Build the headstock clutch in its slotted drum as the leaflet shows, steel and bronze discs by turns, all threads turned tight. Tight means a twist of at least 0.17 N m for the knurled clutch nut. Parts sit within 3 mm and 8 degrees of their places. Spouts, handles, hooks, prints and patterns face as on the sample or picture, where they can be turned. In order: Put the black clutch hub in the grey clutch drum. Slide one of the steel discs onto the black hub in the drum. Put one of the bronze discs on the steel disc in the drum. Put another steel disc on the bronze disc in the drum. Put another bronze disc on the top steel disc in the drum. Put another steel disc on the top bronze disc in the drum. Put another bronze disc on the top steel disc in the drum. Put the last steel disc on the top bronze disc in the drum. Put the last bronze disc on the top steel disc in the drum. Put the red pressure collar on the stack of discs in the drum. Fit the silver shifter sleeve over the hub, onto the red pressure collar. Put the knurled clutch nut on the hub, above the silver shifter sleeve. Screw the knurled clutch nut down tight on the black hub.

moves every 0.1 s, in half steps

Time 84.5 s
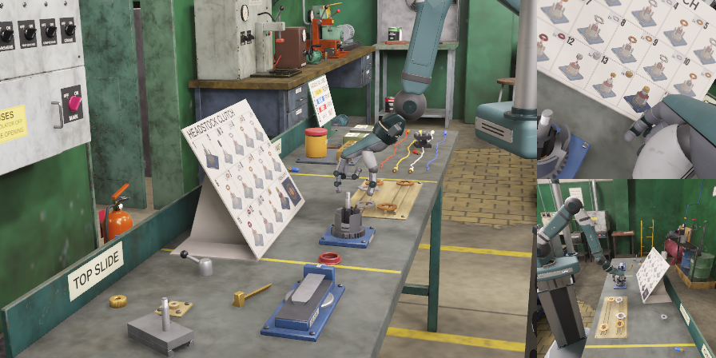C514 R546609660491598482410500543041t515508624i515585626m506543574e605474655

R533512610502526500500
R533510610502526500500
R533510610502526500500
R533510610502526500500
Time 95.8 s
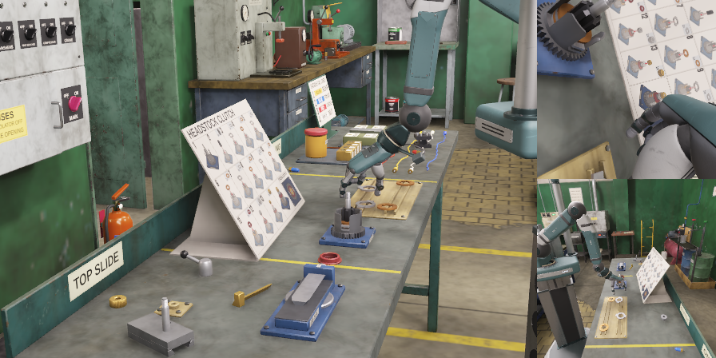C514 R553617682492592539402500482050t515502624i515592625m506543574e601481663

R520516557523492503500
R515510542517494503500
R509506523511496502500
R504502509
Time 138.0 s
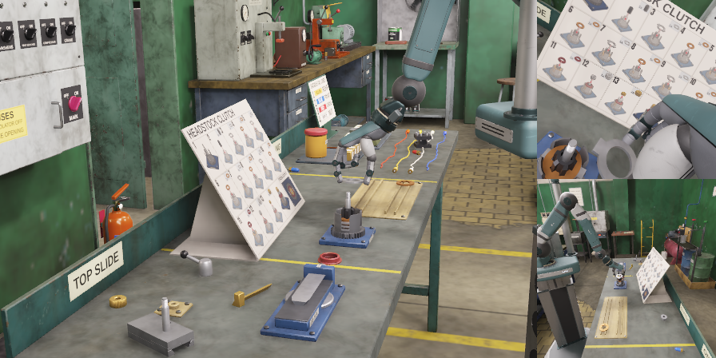C514 R544600651492598480408500538031t515514624i515577625m507544568e610468649

R478526423496486501500
R489540455
R498546482
R499530496
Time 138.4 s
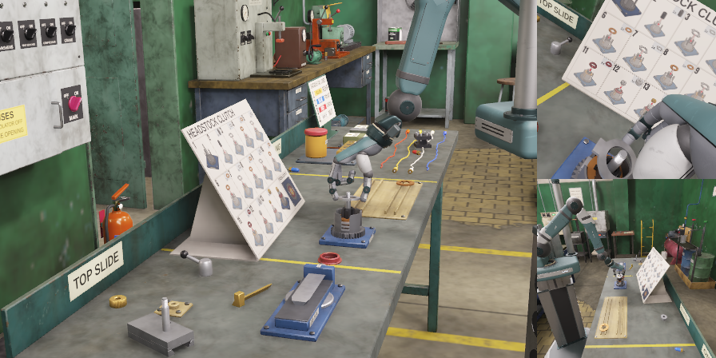C514 R541608638494597477405501531031t515514624i515577625m507544568e603475644

hold
R502500500
hold
R500502500t501506500i500495500
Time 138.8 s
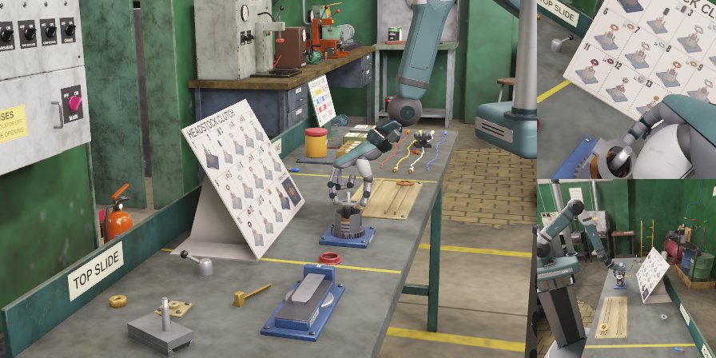C514 R541609638493597477405501531031t515514624i515577625m507544568e602476644

R500510500t501507499i500494499m500500499
R498520500i500493499m500500498
R498524500t501507499i501492499m500500497
R500524500
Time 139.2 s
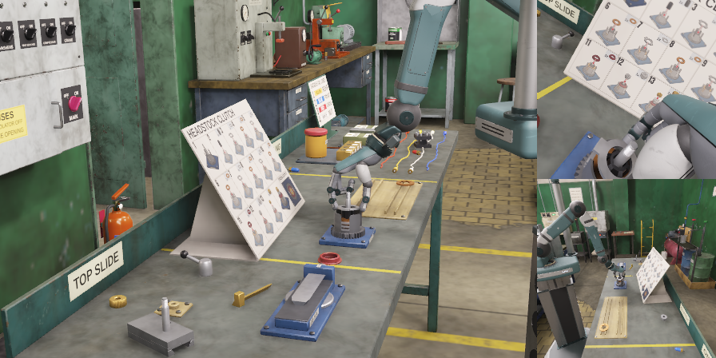C514 R540613638493597477405501531030t515515624i515577625m507544566e600479644

R500522500
R502522502
R502514502
hold
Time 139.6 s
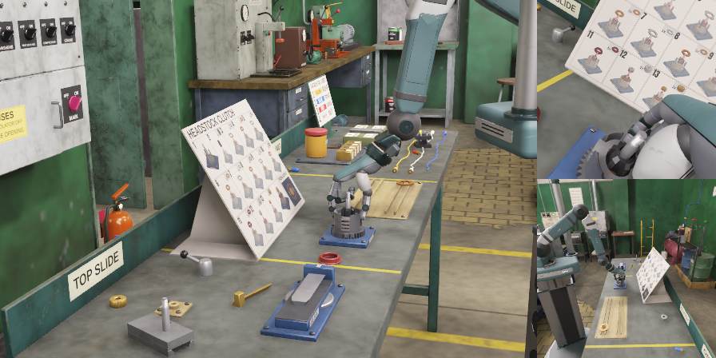C514 R540617638493597477405501531030t516515624i515577625m507544565e597482644

hold
Rt500505500i500494500
Rt500502500i500498500
Rt500499500i500501500
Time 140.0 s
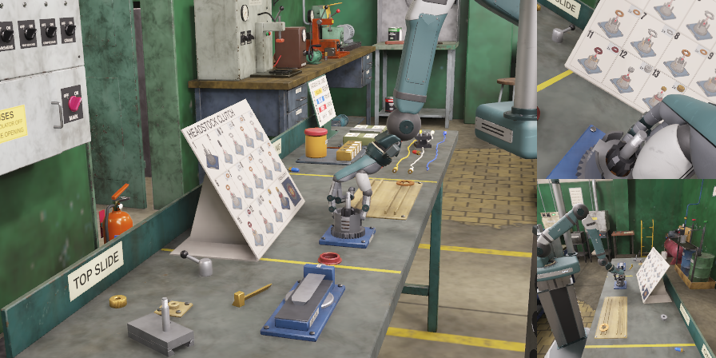C514 R540617638493597477405501531030t515515624i515577626m507544565e597482644

Rt500497500i500503500
Rt500495500i500505500
hold
Rm500500502
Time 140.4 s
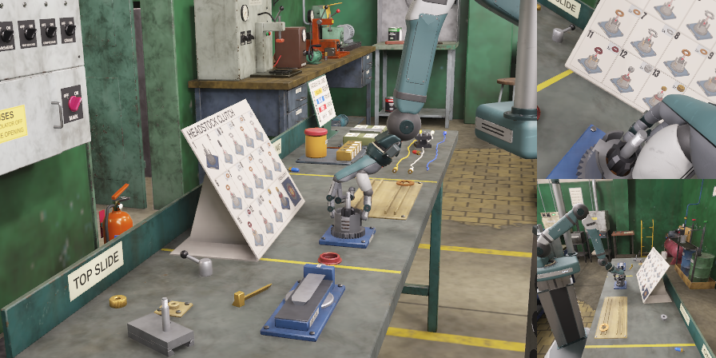C514 R541617638493597477405501531037t515511624i515582626m507544565e597482644

R500500500t500499500m500499505
R500496500m500500506
R500474500m500500506
R503452504
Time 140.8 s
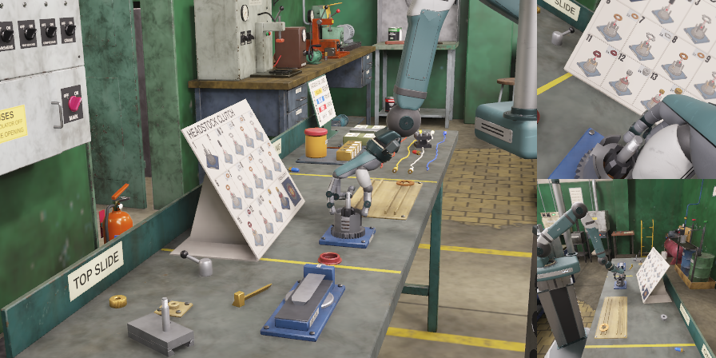C514 R540614638493597477405501531038t515510624i515583626m507544572e598480644

R516452527504502499500m500500503
R527466554508502498500
R538488574511502496500
R542504587513504495500
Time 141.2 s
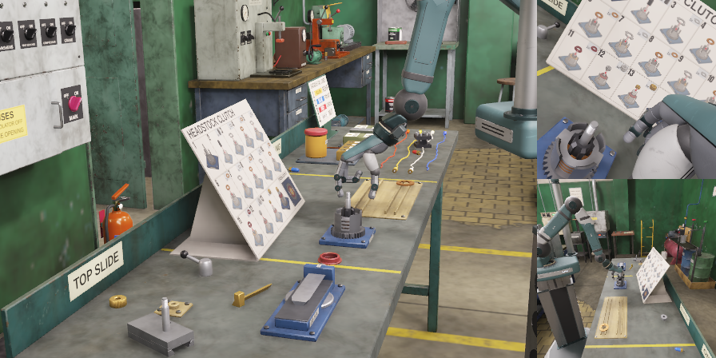C514 R547608651495599484406500533038t515510624i515583626m507544574e605473649

R546508593513504495500
R546508595513504495500
R548510594515504495500
R548510594515504493500
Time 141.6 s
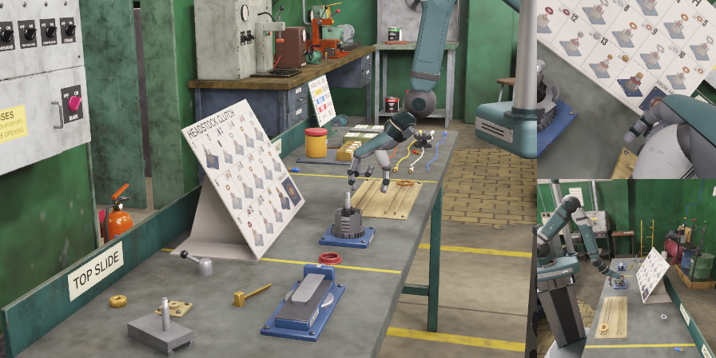C514 R557610671498600494407500536038t515510624i515583626m507544574e607473660

R548510596513506493500
R546508597513506495500
R546508597515506495500
R548508596515506493500
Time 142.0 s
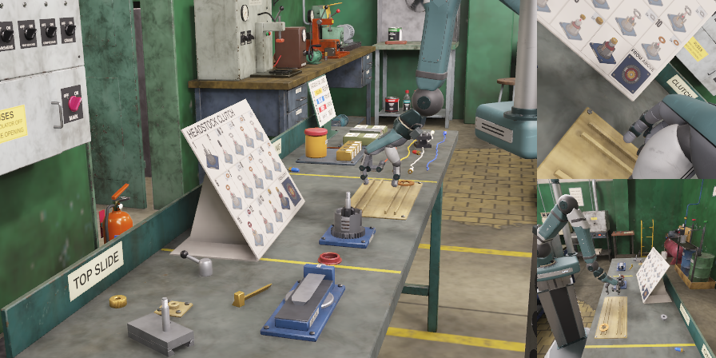C514 R567612691502600504408500540038t515510624i515583626m507544574e611473671

R548510594513506493500
R548510594513506493500
R548510596515506493500
R548510596515506493500
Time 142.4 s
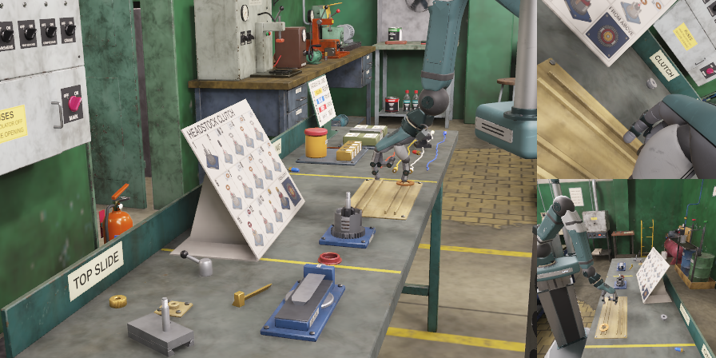C514 R577614712508599514410501544038t515510624i515583626m507544574e615475682

R550510594513506493500
R550512594513506493500
R548514592515506493500
R544514587513504493500
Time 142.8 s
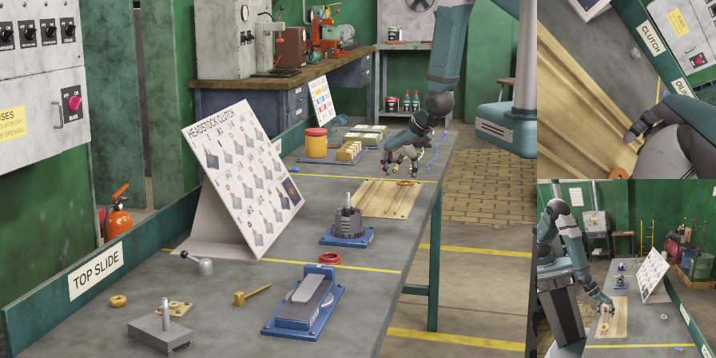C514 R586617729513597522412501548038t515510624i515583626m507544574e621479693

R539512570511504496500
R529510551507502496500
R516504529
R506502509502500500500
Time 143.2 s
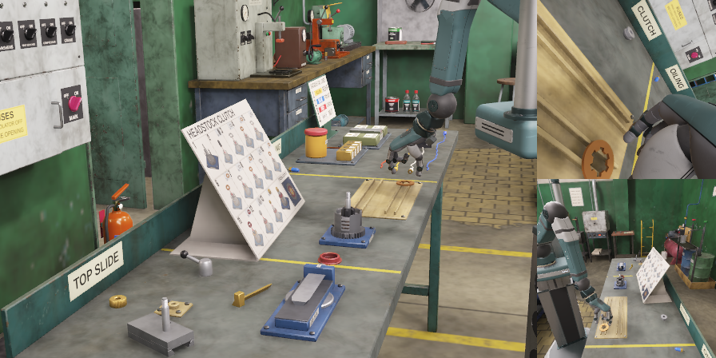C514 R592619741516595527413501549038t515510624i515583626m507544574e624482698

R502500502
hold
R502502500
R498516498502496500500
R495530497504494497500
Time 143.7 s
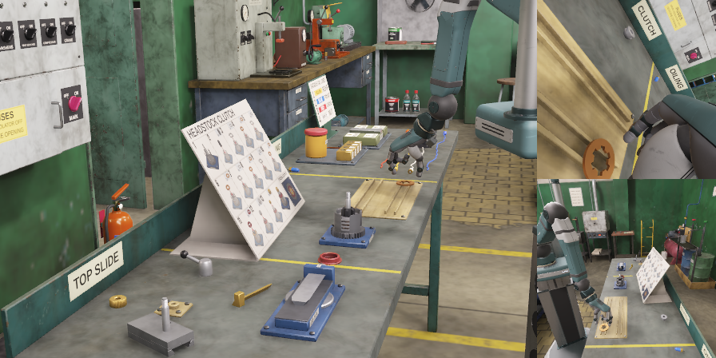C514 R592620741516595528413500549038t515510624i515583626m507544574e623484699

R495532497
R500526498
R502516498
hold
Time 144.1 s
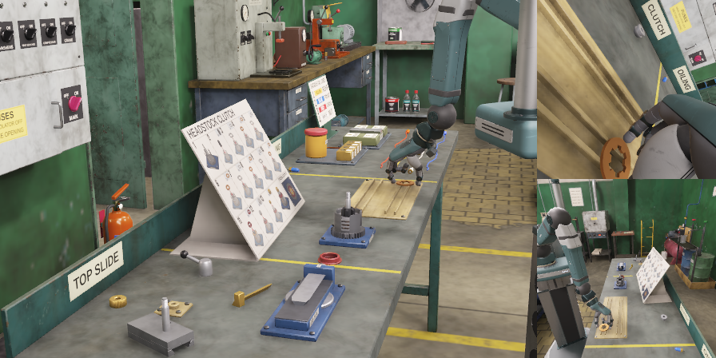C514 R592626741516594529412501547038t515510624i515583626m507544574e621489701

hold
hold
Rt500505500i500495500
hold
Rt500505500i500495500
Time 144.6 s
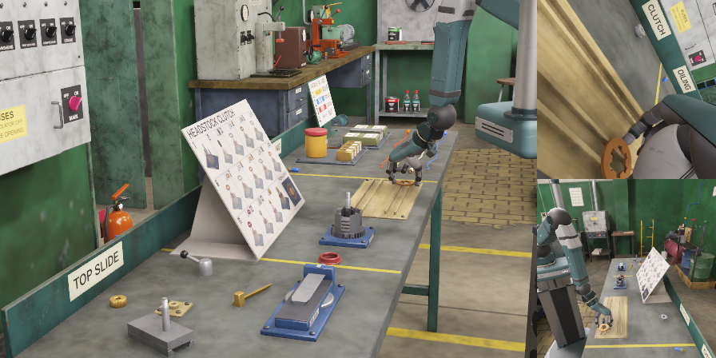C514 R592626741516594529412501547032t515514624i515579626m507544574e621489701

Rt500504500i500495500
Rt500504500i500495500
Rt500501500i500497500
Rt500503500i500497500m500500497
Rt500505499i500495499
Rm500500497
Rm500500497
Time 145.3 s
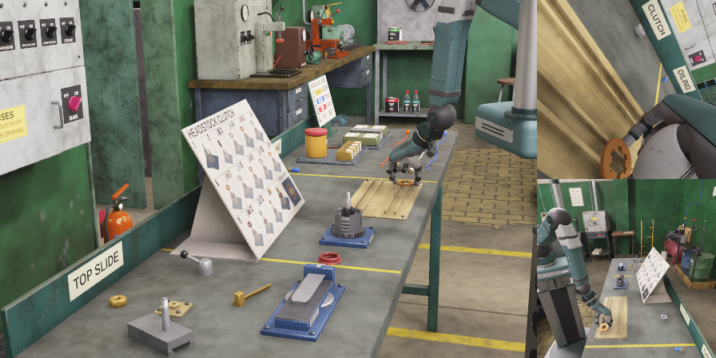C514 R592626741516594529412501547030t515515624i515576625m507544571e621489701

hold
hold
R495498487495504503500t500504500i501496500m500500499
R490498471487510507500
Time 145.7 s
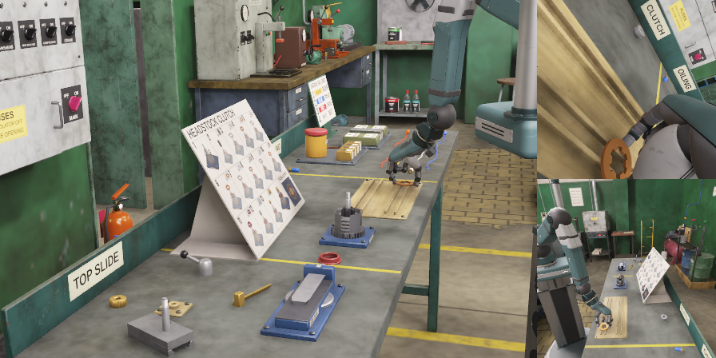C514 R591626739515595526413501549030t515515624i515576625m507544569e621488701

R488498462484516510500t500503500
R487500456482518512500i500497500m500500501
R486500454480520514500
R486500452480522514500
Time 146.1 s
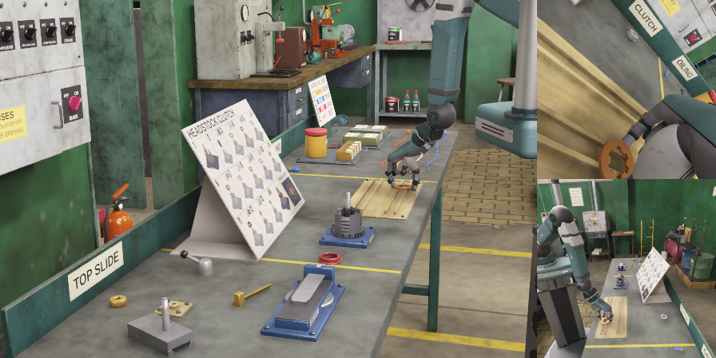C514 R588626730510599513419500559031t515514624i515577626m507544569e618487698

R486500452482522514500
R486500452483522516500m500500501
R486500452483522516500
R486500452485520517500
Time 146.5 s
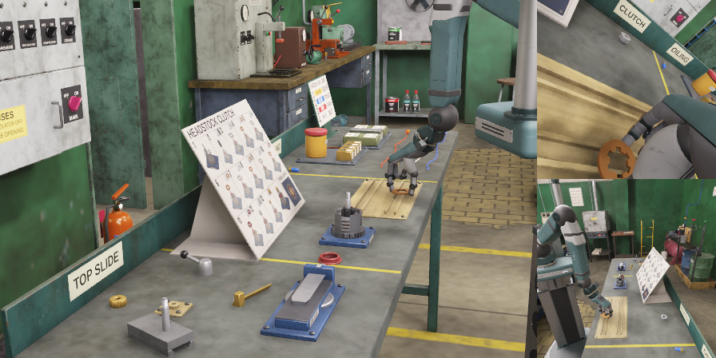C514 R585626719499600499431500572031t515514624i515577626m507544570e615486694

R486500452485520517500
R486500450485520517500
R486502450485518517500
R488502449486518519500
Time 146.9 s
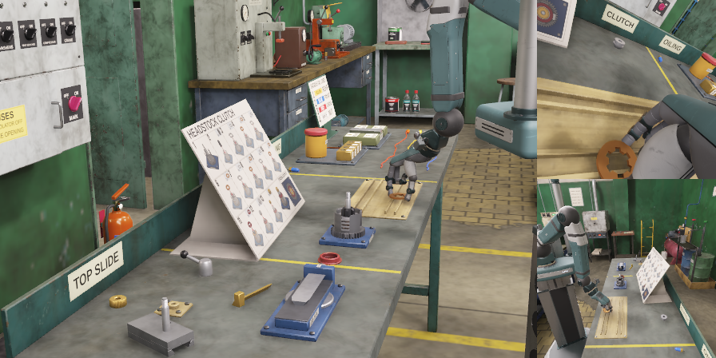C514 R581626707483598488443500582031t515515624i515577626m507544570e611487691

R488502451488516519500
R486502452488514519500
R486498452490512518500
R486490454491508516500
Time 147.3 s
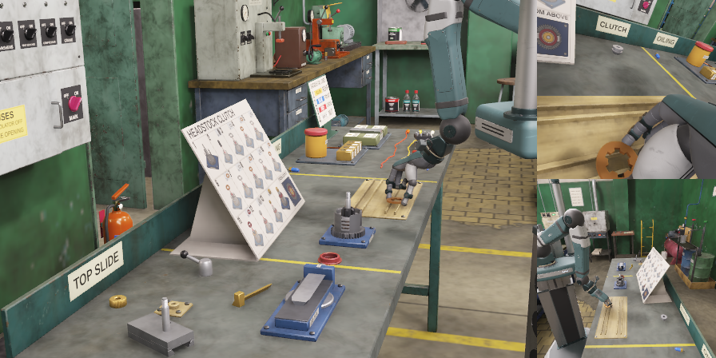C514 R578626696468593482452500588031t515515624i515577626m507544570e606490687

R475468460496498509500
R462450463500486502500
R445448450503476495500
R432454436503470493500
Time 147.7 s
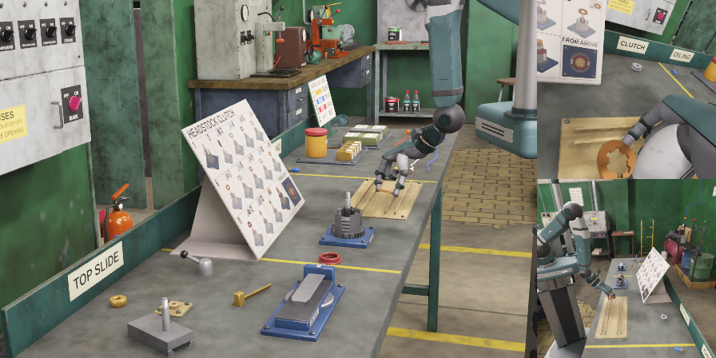C514 R569616686470593478441500581031t515515624i515577626m507544570e606482677

R432456426505468495500
R439456421505466495500
R448454415505466495500
R455454409505468495500
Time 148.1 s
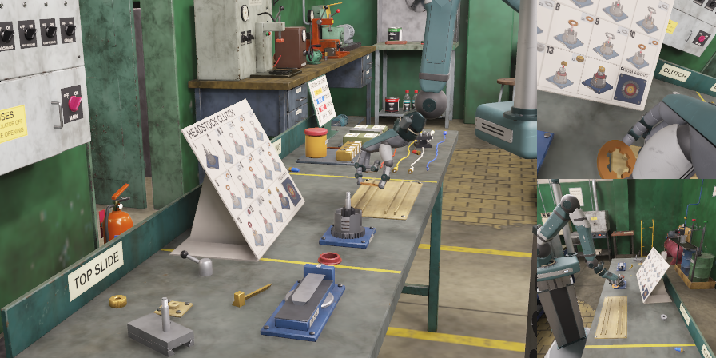C514 R556606669480595476423500564031t515515624i515577626m507544570e608473663

R458458405505468495500
R457466403505466497500
R453476401505466497500
R448488405505468497500
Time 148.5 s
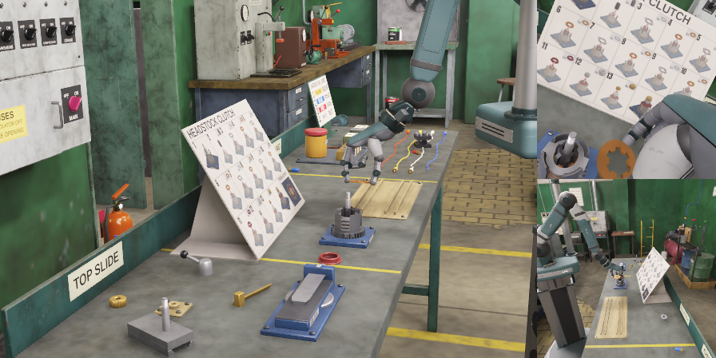C514 R549600652488596476411500545031t515515624i515577626m507544570e611468651

R452508418504474497500
R462528436502482500500
R478542464502490500500
R493544487500496500500
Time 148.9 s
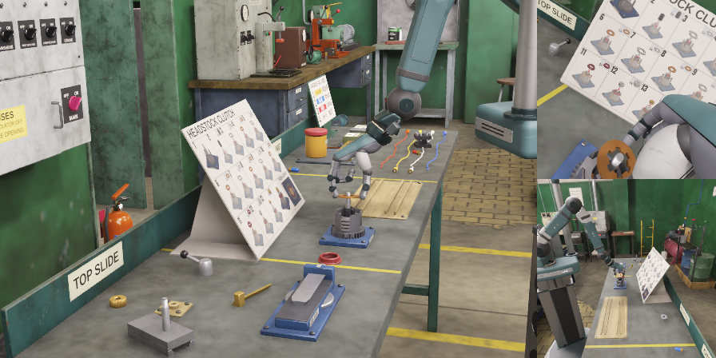C514 R540607638494597477405501531031t515515624i515577626m507544570e605473645

R502528498
hold
hold
hold
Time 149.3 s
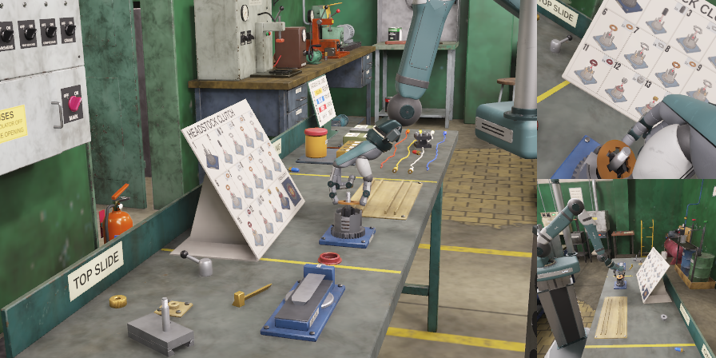C514 R541609638493597477405501531031t515515624i515577626m507544570e602476644

R500510500t500505500i501495499
R498520498t500507500i501493499m500500498
R498522498t500508500i501492499m500500497
R500520500t500508499m500500497
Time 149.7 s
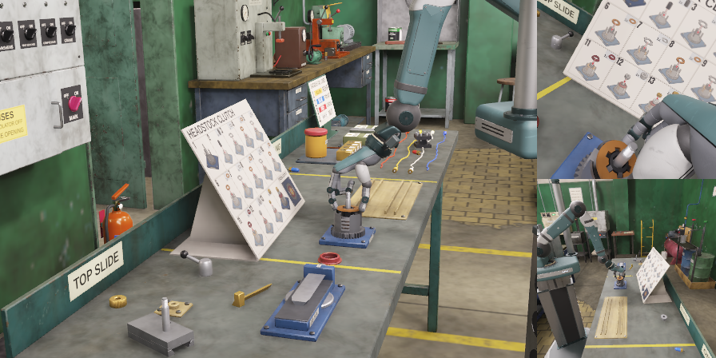C514 R540612638493597477405501531030t515515625i515576625m507544569e600478644

R502520502m500500497
R500518502m500500497
R500512500
hold
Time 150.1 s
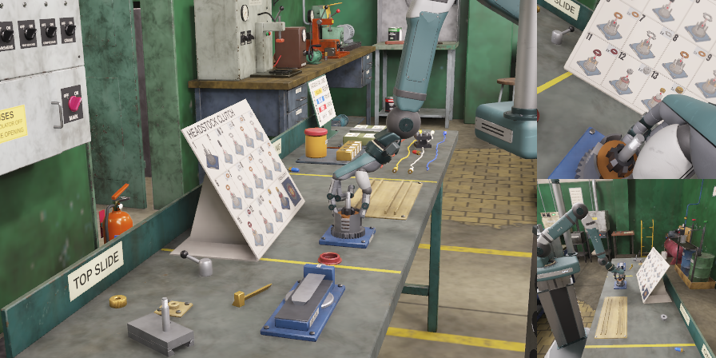C514 R540616638493597477405501531029t515515624i515576626m507544565e598481644

hold
Rt500505499i500494499m500501500
Rt500502500i500498500m500501500
Rt500499500i500501500m500500501
Rt500497500i500503500m500499500
Rt500495500i500505500
Rt500493500i500508500m500499504
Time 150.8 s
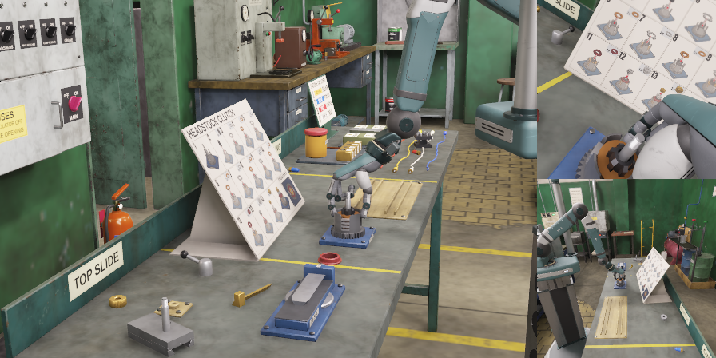C514 R540616638493597477405501531036t515511624i515580626m507544565e598481644

Rt500497500i500505500m500500506
Rm500500506
R500496500m500500505
R500476500
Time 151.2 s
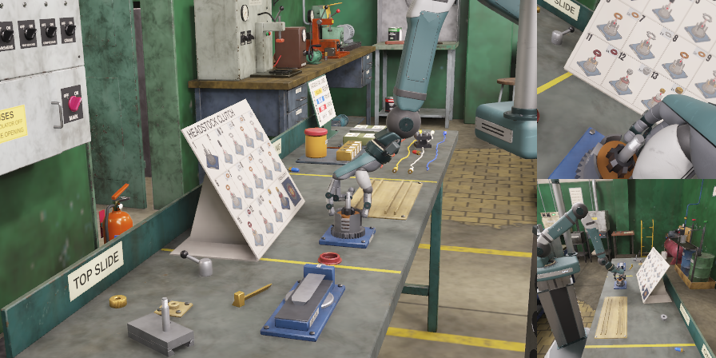C514 R540615638493597477405501531039t515509624i515584626m507543573e598481644

R500452500
R502434500
R499428494500498500500
R489444468502490500500m500501501
